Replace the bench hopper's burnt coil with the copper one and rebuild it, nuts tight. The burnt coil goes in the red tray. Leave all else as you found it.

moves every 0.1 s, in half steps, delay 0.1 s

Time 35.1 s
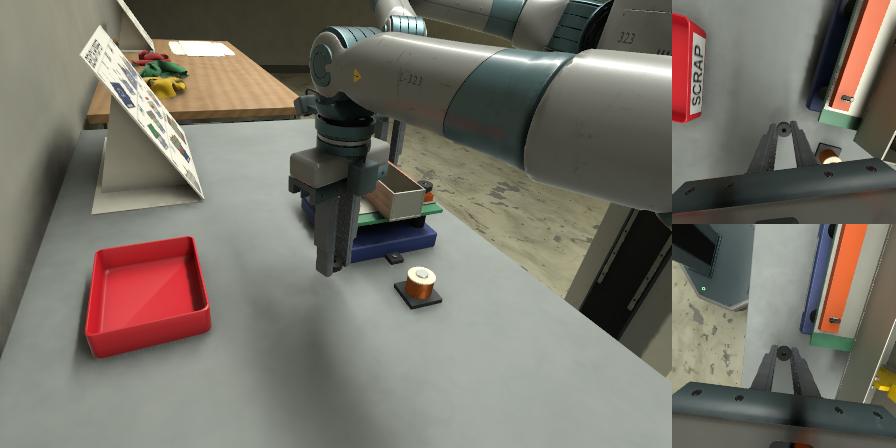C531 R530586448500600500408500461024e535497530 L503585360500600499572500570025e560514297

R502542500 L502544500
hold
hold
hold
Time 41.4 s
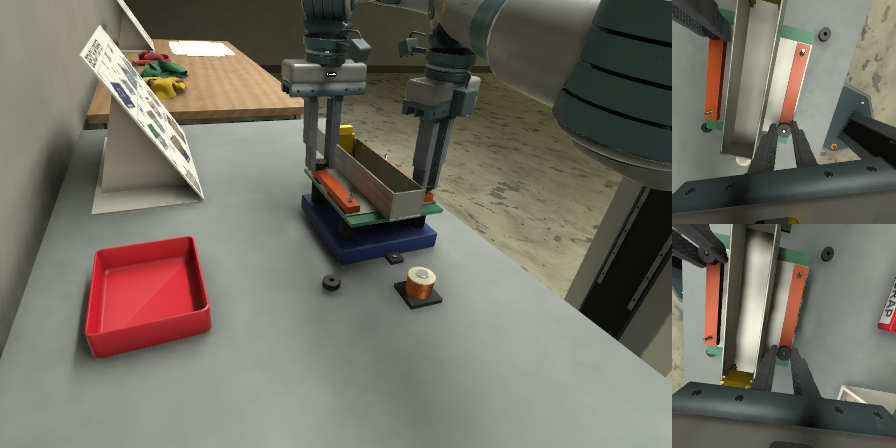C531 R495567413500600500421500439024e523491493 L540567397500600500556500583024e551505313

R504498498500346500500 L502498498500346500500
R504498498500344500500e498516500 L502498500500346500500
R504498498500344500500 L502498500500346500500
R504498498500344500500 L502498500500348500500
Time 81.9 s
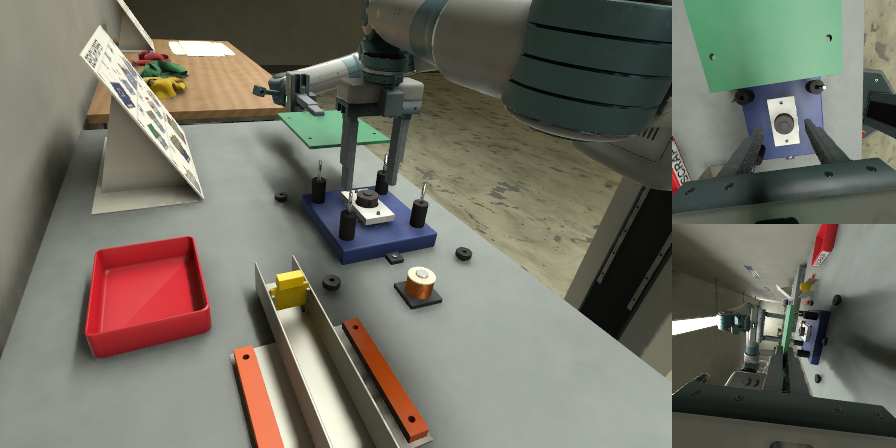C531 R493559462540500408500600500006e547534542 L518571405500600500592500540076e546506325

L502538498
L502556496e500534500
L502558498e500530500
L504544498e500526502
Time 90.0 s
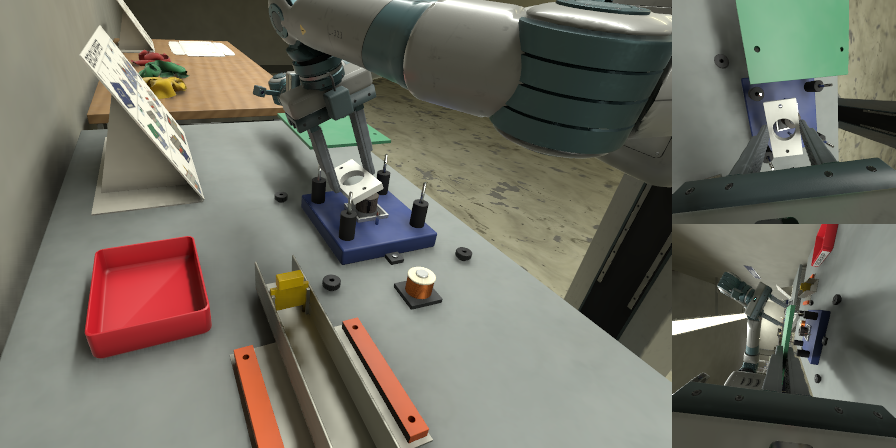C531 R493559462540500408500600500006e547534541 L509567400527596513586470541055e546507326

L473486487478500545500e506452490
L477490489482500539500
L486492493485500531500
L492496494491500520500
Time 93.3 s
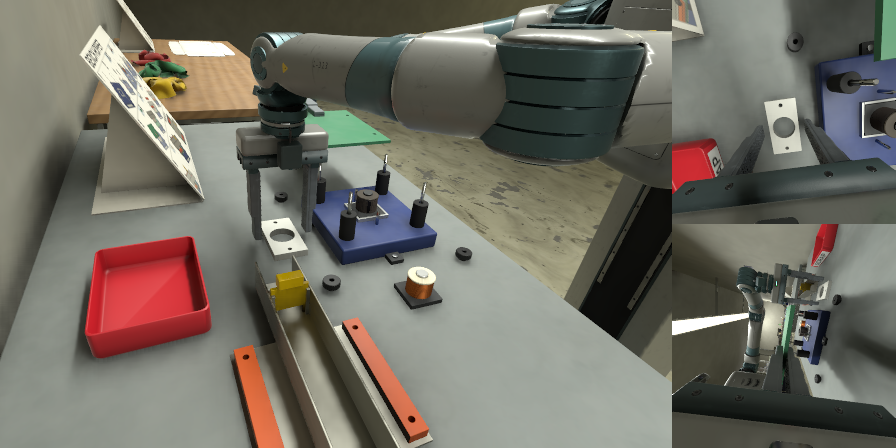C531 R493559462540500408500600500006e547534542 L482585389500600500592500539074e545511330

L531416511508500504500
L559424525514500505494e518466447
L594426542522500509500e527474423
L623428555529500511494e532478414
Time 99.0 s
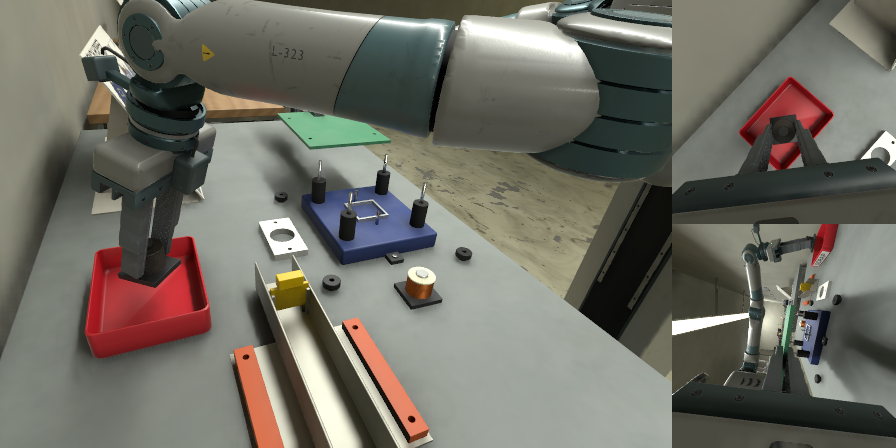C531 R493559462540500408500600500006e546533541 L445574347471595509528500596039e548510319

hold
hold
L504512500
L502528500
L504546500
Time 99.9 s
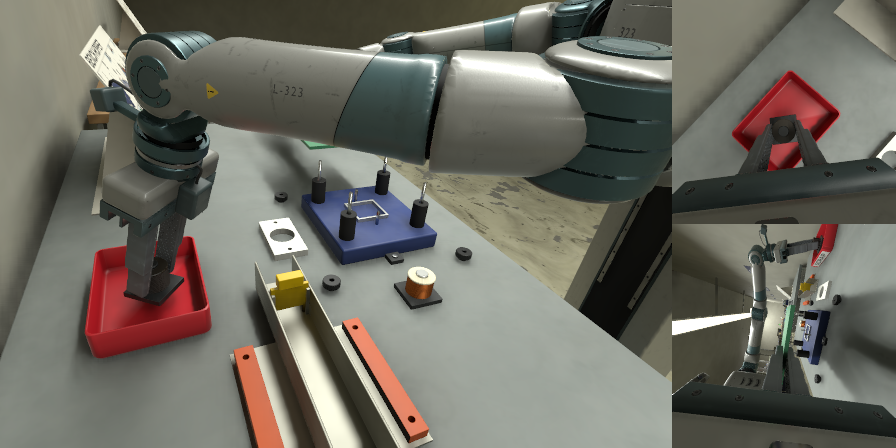C531 R493559462540500408500600500006e546533541 L445584347471595509527500596039e548516320

L504514498
hold
hold
hold
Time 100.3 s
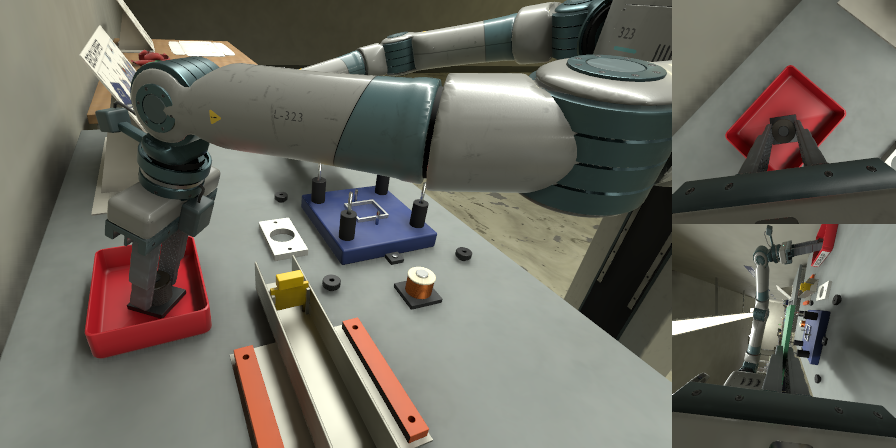C531 R493559462540500408500600500006e546533541 L445587347471595509528500596039e548518320

L504498500500500500517
hold
hold
hold
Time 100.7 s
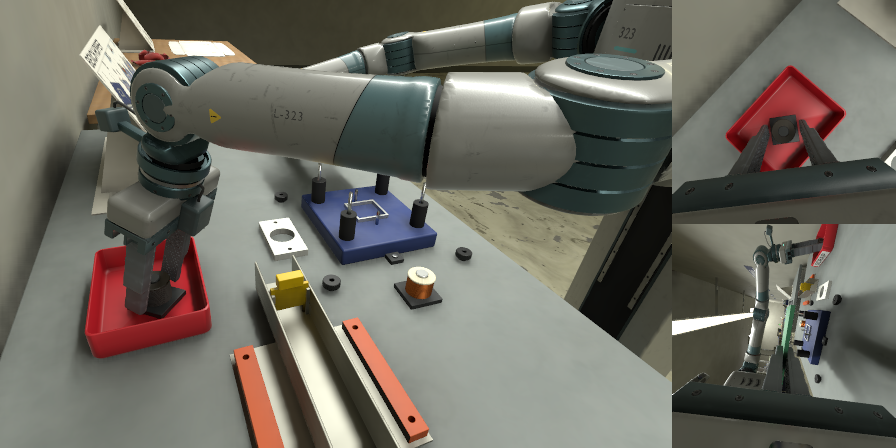C531 R493559462540500408500600500006e546533541 L445587347471595508528500596056e548518321

L506496498
L506472498
L506446498e496468502
L516424501498504500500
L532418503498510496500
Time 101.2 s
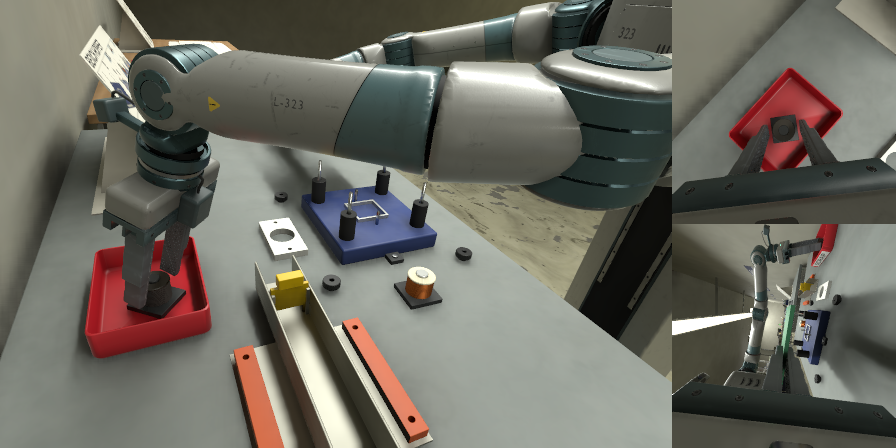C531 R493559462540500408500600500006e546533541 L445581347470595508528500596056e548514319

L572424509498520492500
L613434513497528488500
L649448517495536486500e550472400
L673458520493540484503e556472401
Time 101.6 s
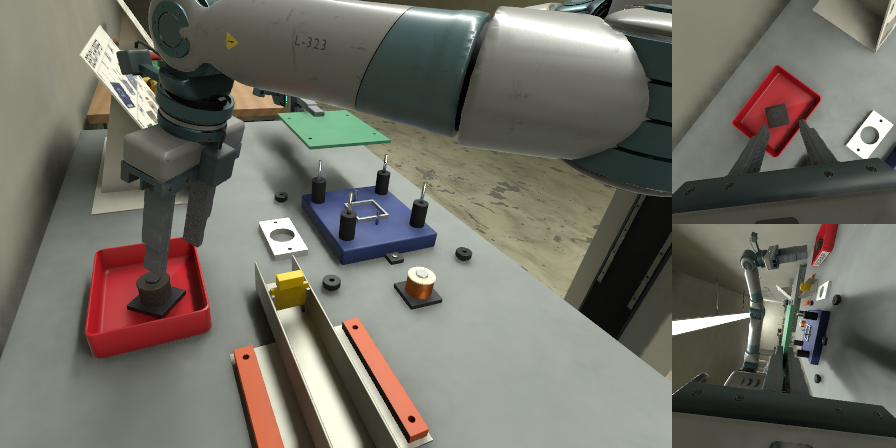C531 R493559462540500408500600500006e546533541 L459571349476597510540501592056e554508307

L687472524493542482500e556478409
L693482523491544482500e554486419
Re494504490 L695492523491544482500e553492430
L693498521489544482500e547496440
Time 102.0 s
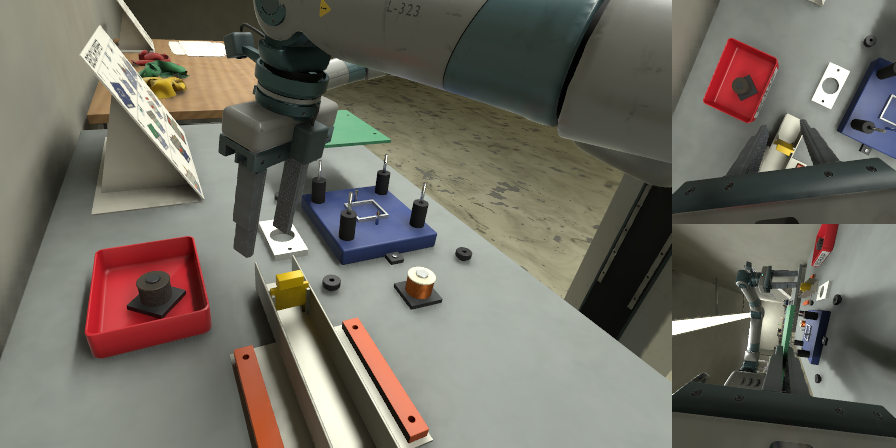C531 R493559462540500408500600500006e546533541 L488567353485599509560502580059e564505292

Re496508492 L693504521489544482500e542496446
L691510521489544482500e538496458
L685522518487542485500
L671532516487538487500
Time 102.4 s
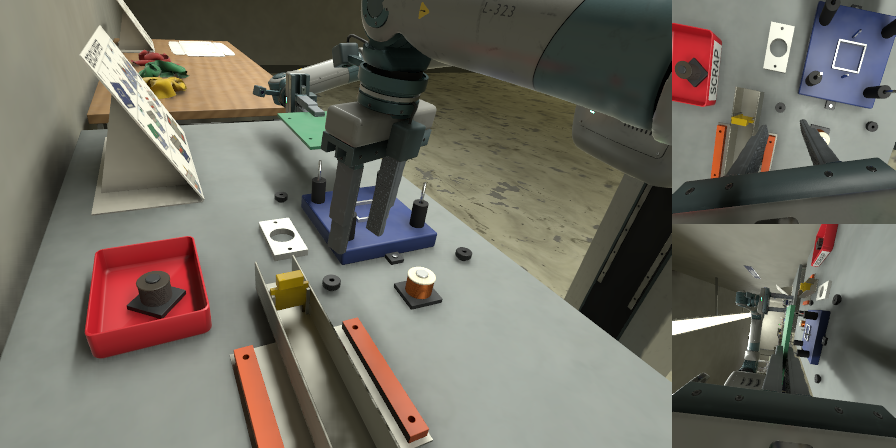C531 R493559462540500408500600500006e546534542 L517568356494600505577501564059e571504284

L633540512489532488500
L588546508494522492500
L548538504496514494500
hold
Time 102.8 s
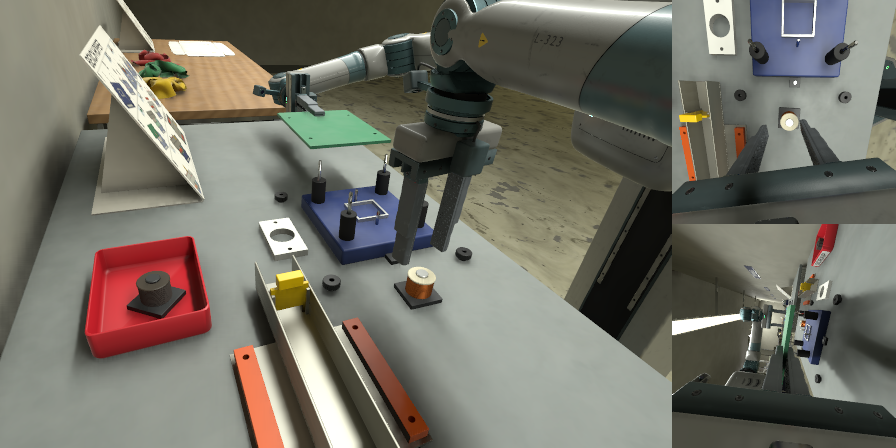C531 R493559462540500408500600500006e546534542 L534575358499600500585501553059e573507282

hold
hold
hold
hold
hold
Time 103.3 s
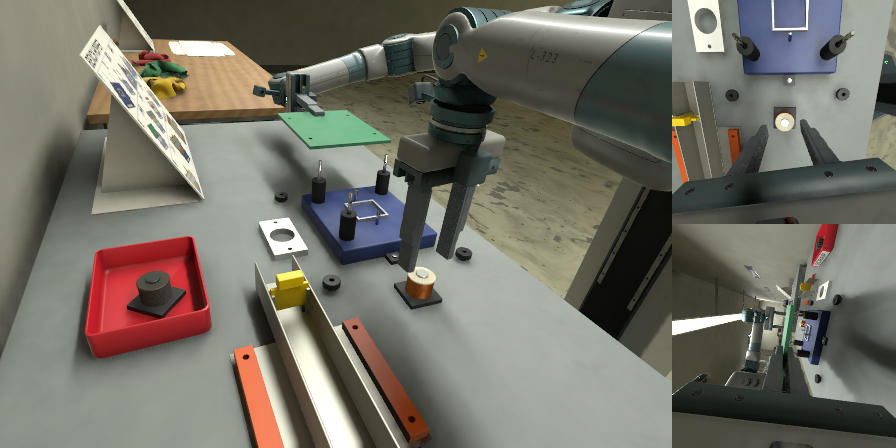C531 R493559462540500408500600500006e546534542 L534576358500600500586500551059e573507282

hold
L502500500
hold
L500500498
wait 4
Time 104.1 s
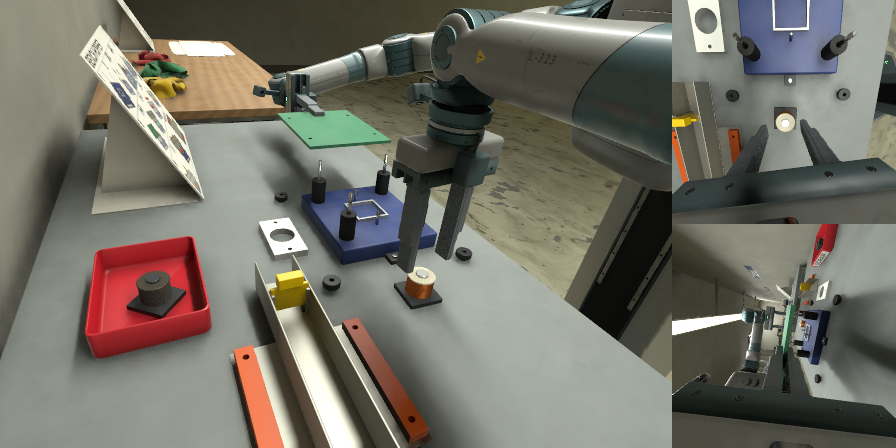C531 R493559462540500408500600500006e546534542 L534577358500600500586500551059e573507282

L504512502
L506528504
L506544504
L504552502
L504554500
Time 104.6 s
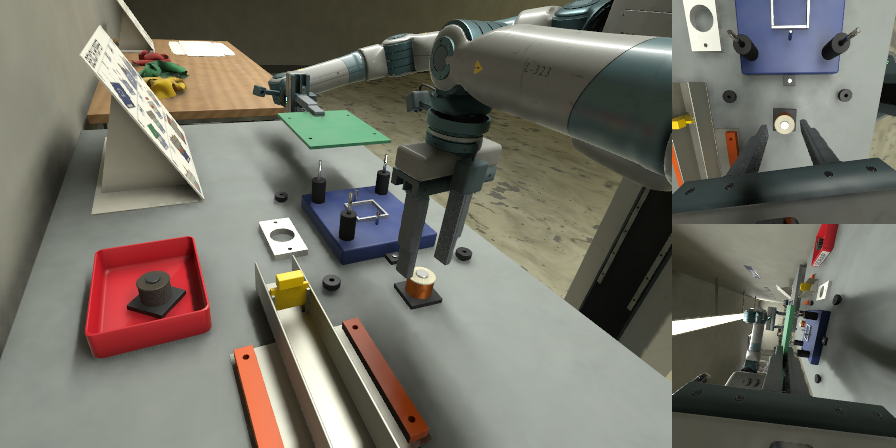C531 R493559462540500408500600500006e546534542 L534581358500600500586500551059e572511282

L502550500
L504534500
L502518498
hold
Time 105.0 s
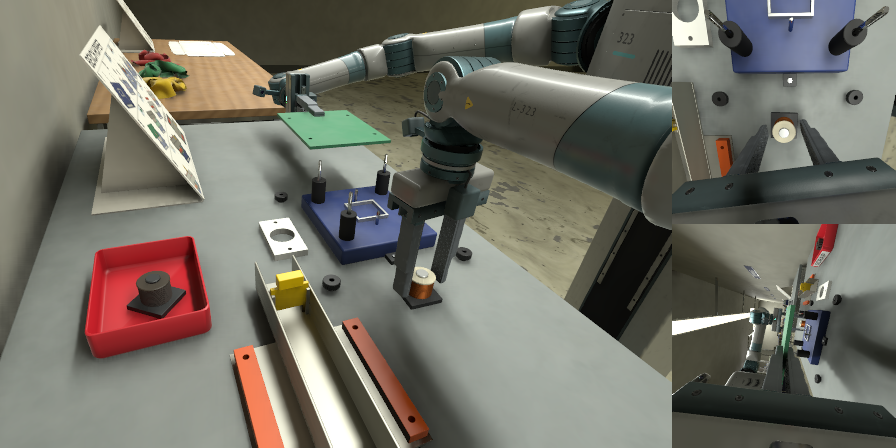C531 R493559462540500408500600500006e546534542 L535588358500600500586500551059e572515283

hold
hold
L502498500500500500469
hold
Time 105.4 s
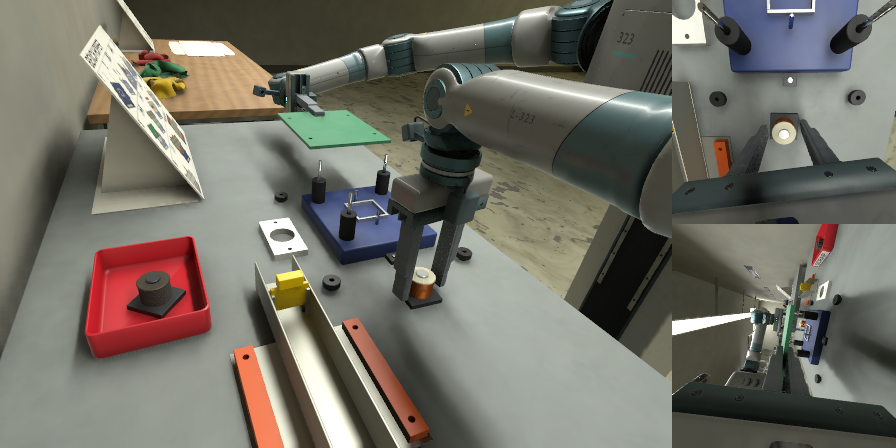C531 R493559462540500408500600500006e546534542 L535589358500600500586500551058e572515282

hold
hold
L502494500
L502474500
L502450502
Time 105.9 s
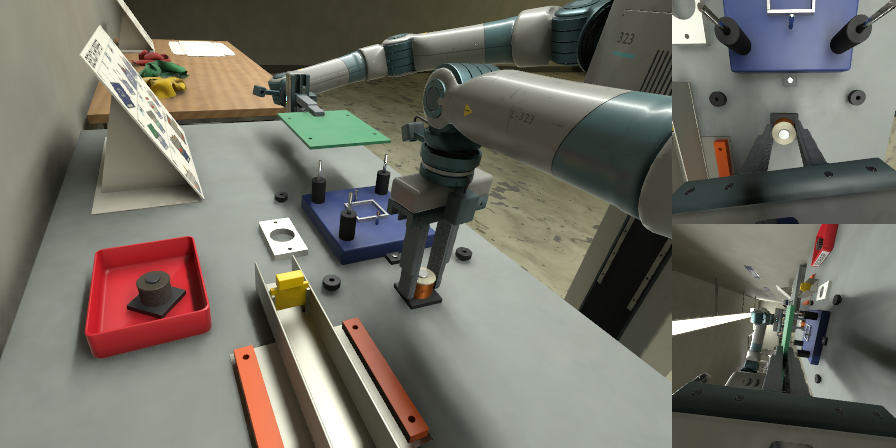C531 R493559462540500408500600500006e546534542 L535589358500600500586500551039e572515283

L498432510
L493428526
L481430561500498500500e454460550
L466434596e431460579
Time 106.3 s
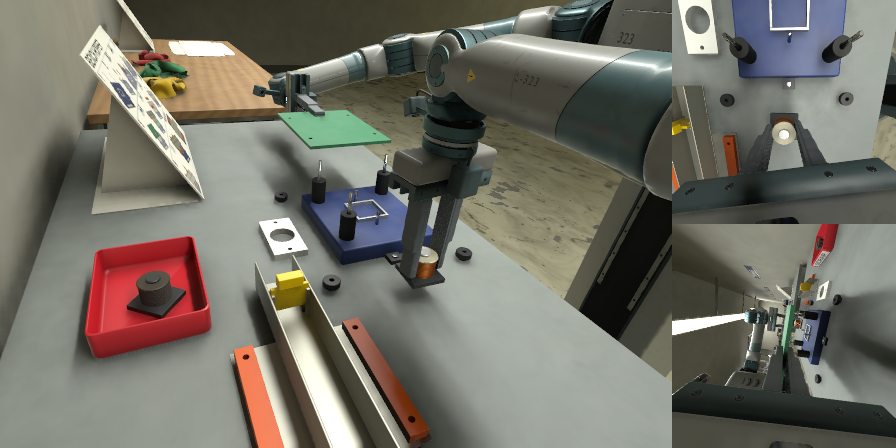C531 R493559462540500408500600500006e546534542 L533579362500600500586500552039e570509285

L456438626500496500500e413462612
L451444646e410464630
L447450655
L447460655502496502500
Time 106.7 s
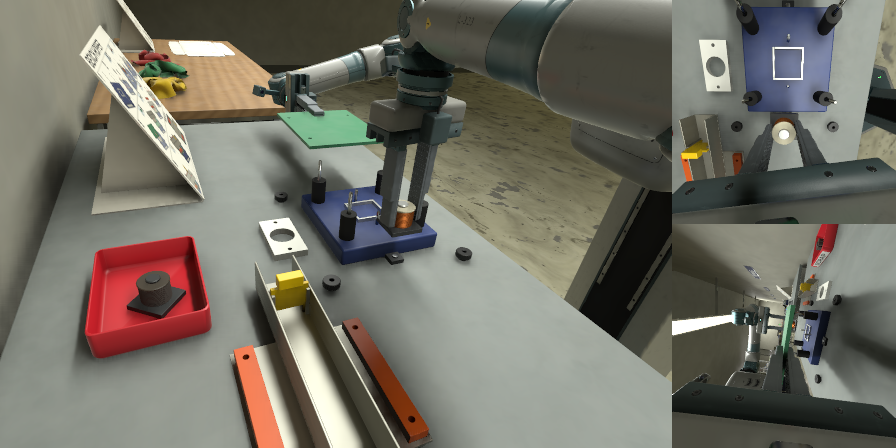C531 R493559462540500408500600500006e546534542 L525570383501600499585500553039e556503304

L452472636
L463490612
L477516573
L490540538
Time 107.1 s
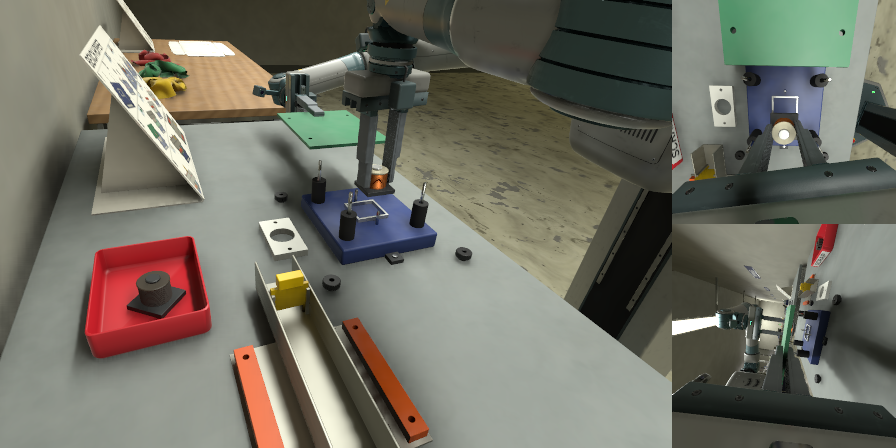C531 R493559462540500408500600500006e546534542 L518568403500600500584500554039e547502322

L497556514
L500558502
L502542500
hold
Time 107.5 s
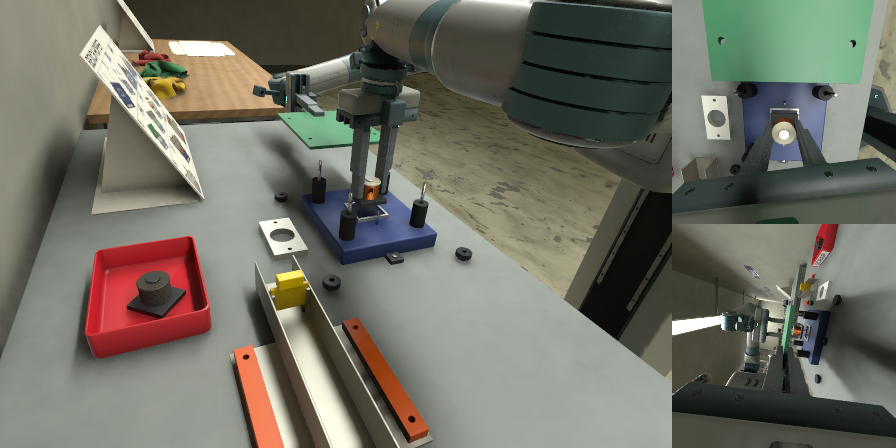C531 R493559462540500408500600500006e547534542 L518577405500600500584500554039e546508324

hold
hold
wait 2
L504498498
L504502498500498500500
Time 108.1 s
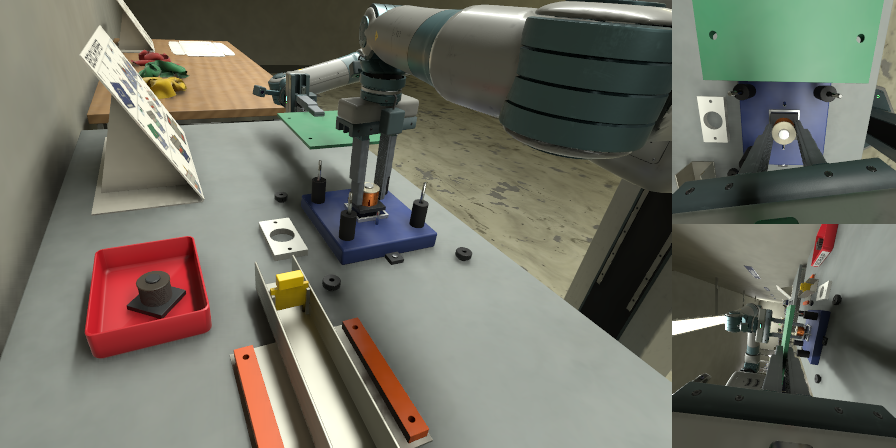C531 R493559462540500408500600500006e547534542 L518578405500600500584500554039e546509324

L504508498
L502510498e498504506
L502510500e498502504
L502510500
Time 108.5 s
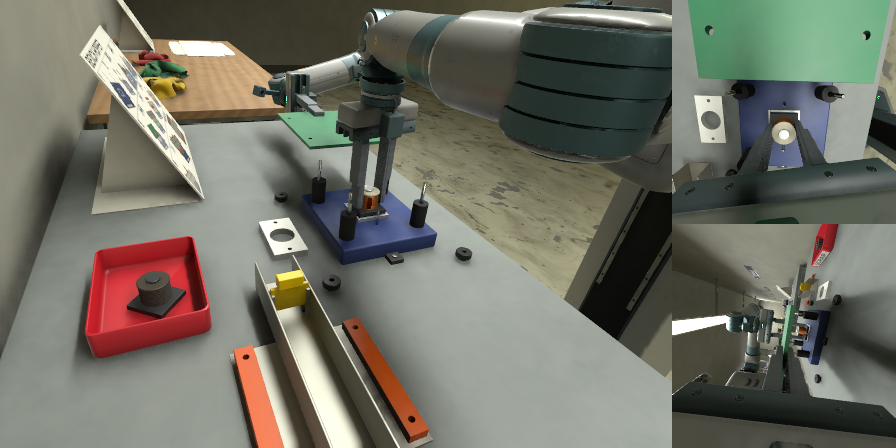C531 R493559462540500408500600500006e546534542 L518580405500600500583500555039e546509324

L502508500
L502504498
hold
hold
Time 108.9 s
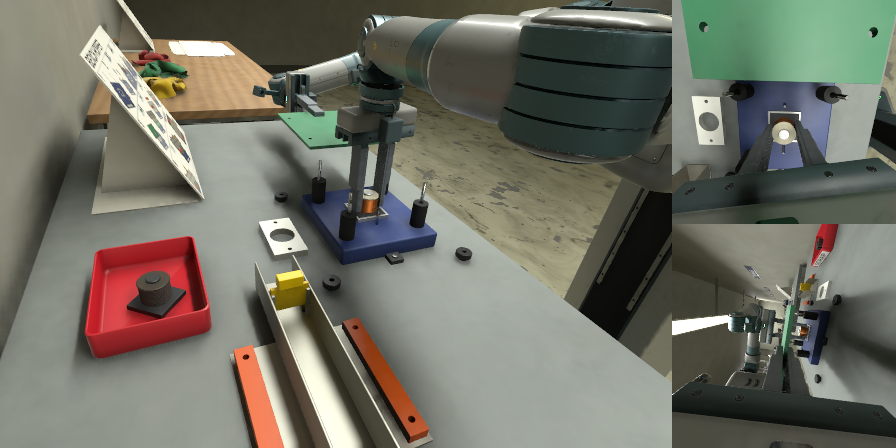C531 R493559462540500408500600500006e546534542 L518582405500600500584500555039e546510324

L504500498500500500513
hold
hold
hold
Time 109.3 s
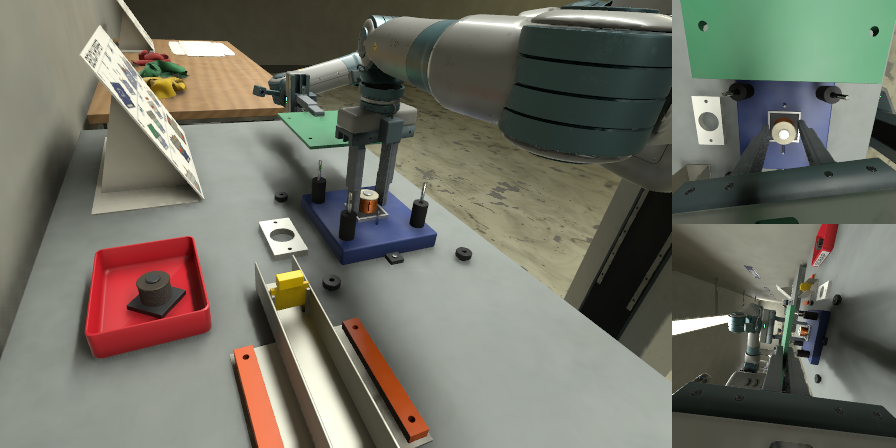C531 R493559462540500408500600500006e546534542 L518582405500600500584500555052e546510324

L502494500
L502474500
L502448498
L496432496500502500500
L486430491500504500508
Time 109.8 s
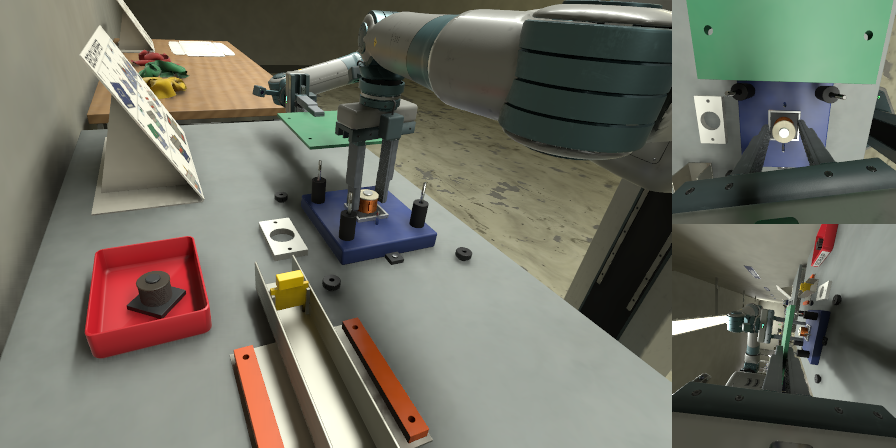C531 R493559462540500408500600500006e546534542 L518578405500600500584500555052e546507324

L451446476500508500500
L414470460500512500516
L375496444500516500500e495502514
L353514433500518500505e493512522
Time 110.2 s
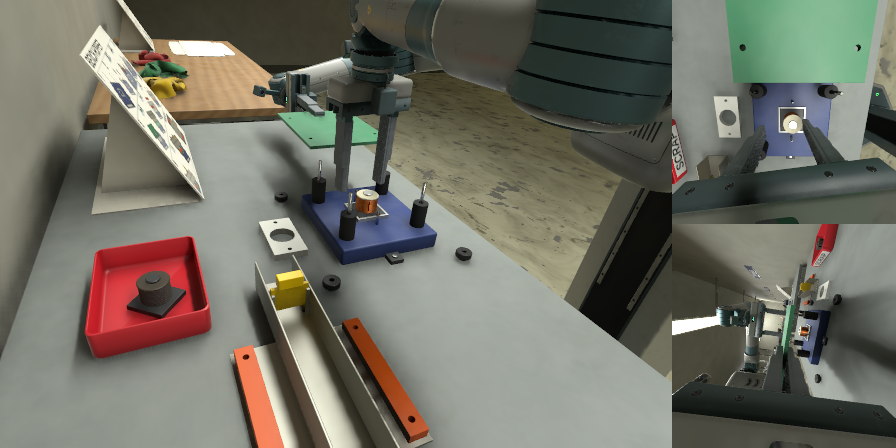C531 R493559462540500408500600500006e546534542 L509570401500600500586500551068e546504325

L355528430500520502500e488516535
L371540438500518502500
L408548454498514504500
L445550472
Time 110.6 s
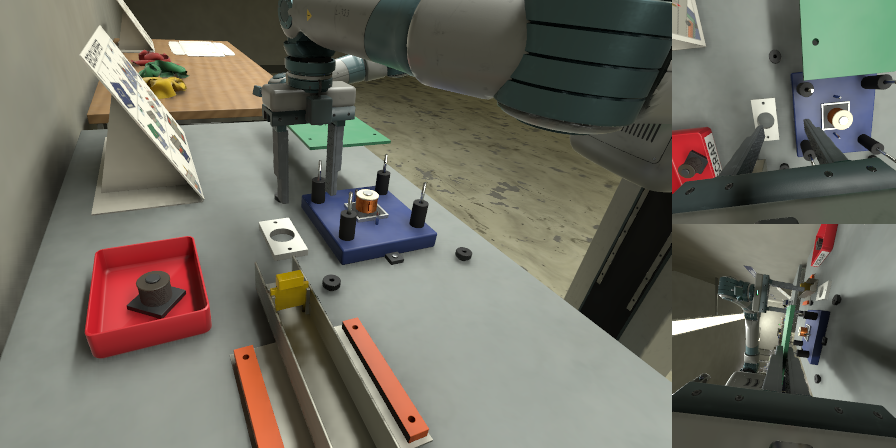C531 R493559462540500408500600500006e547535542 L487575391502600500591498542073e545507330

L477540485
hold
hold
hold
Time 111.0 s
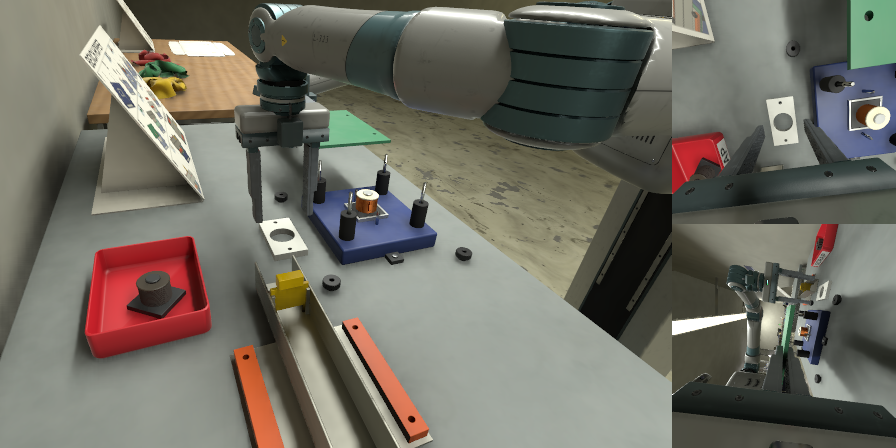C531 R493559462540500408500600500006e547535542 L482581389500600500592500540073e545510330

hold
L502498500
L502500500
L502516498
L502536498502502500500
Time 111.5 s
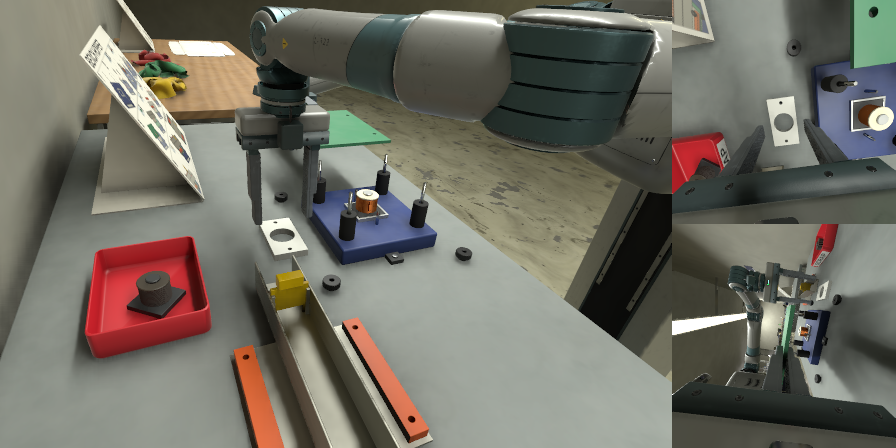C531 R493559462540500408500600500006e547535542 L482581389500600500592500540073e544510330

L502554496
L502558496
L502546498500500500500
hold
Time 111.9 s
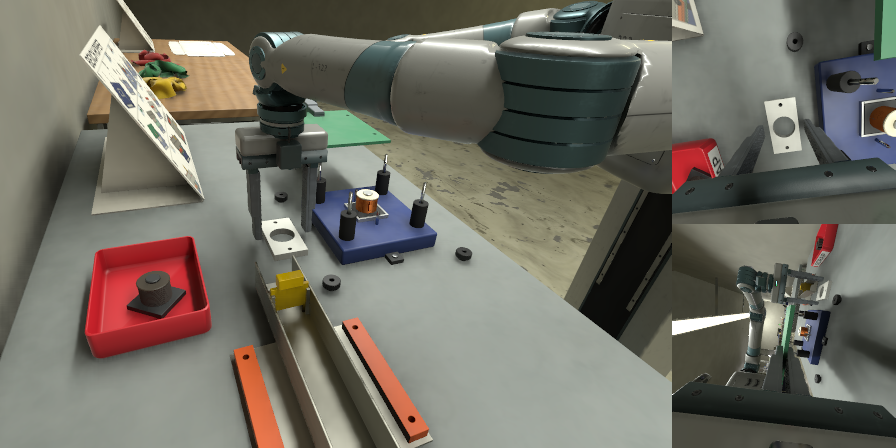C531 R493559462540500408500600500006e547535542 L482590388500600500592500539073e545516331

hold
hold
hold
L504498498500500500471
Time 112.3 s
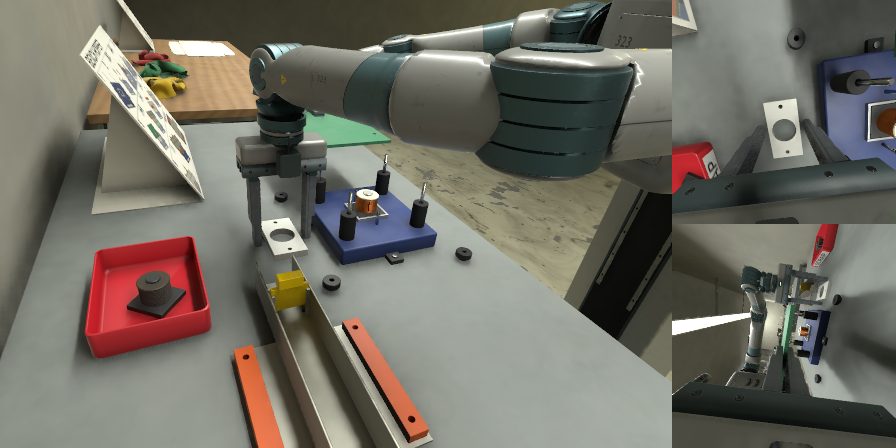C531 R493559462540500408500600500006e547535542 L482591389500600500592500539073e545517331

hold
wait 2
L502494498
L502474498
L504444500
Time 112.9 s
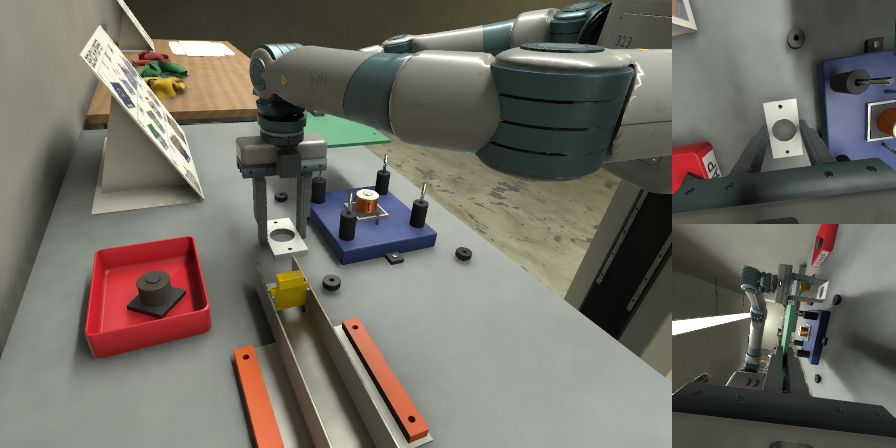C531 R493559462540500408500600500006e547535542 L482591389500600500592500539055e545516331

L512404503e498446498
L522372507e500426498
L543352516
L563352525
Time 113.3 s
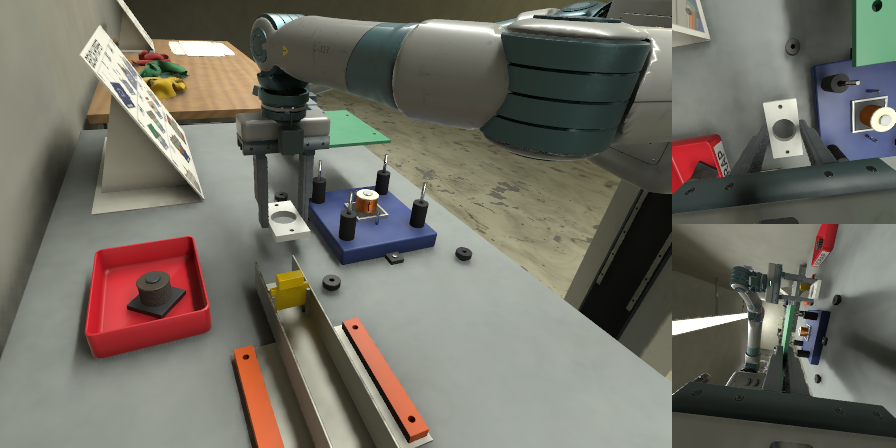C531 R493559462540500408500600500006e547535542 L483577389500600500592500539055e545506329

L590370538
L612398547
L627442554e509464484
L631484554
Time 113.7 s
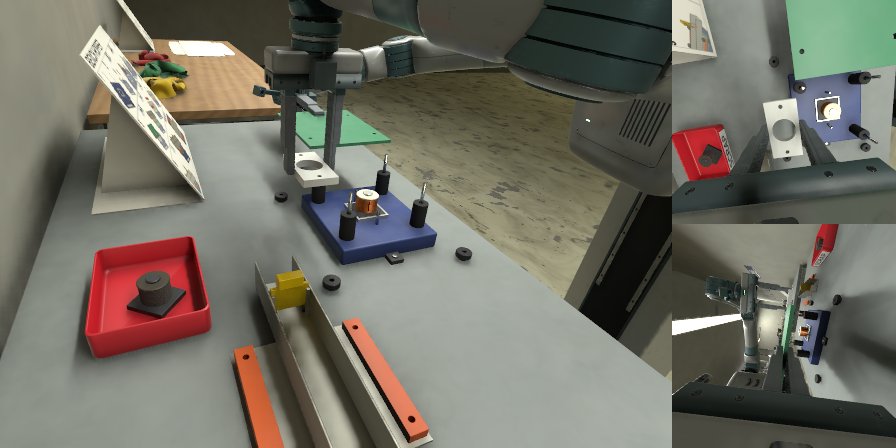C531 R493559462540500408500600500006e547535542 L496558396499600500592501539055e547496326

L618532549
L600570542
L569588529
L543586518
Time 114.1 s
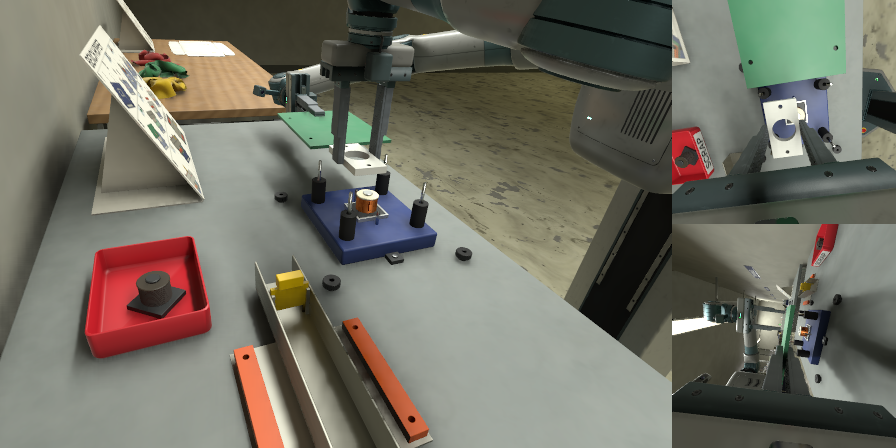C531 R493559462540500408500600500006e547535542 L514562403499600500592501539055e547500325

L522560507
L512532503
hold
hold
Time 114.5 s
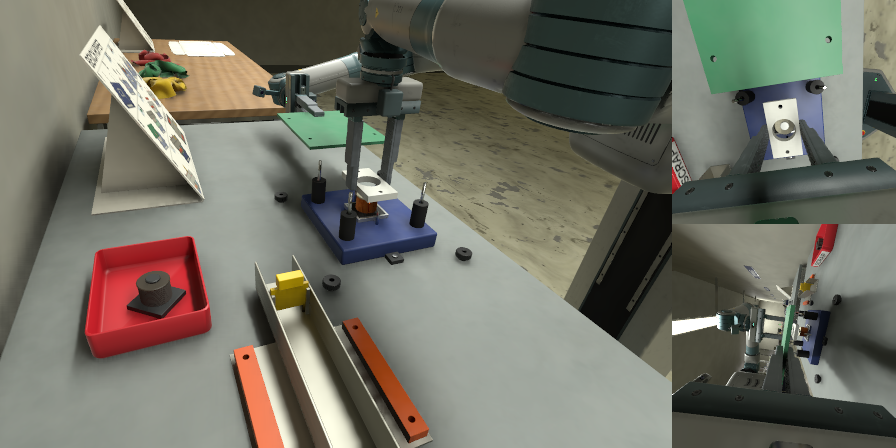C531 R493559462540500408500600500006e547535542 L517572405500600500592500539055e546505325

hold
hold
L502500498
L502504498
L502508498
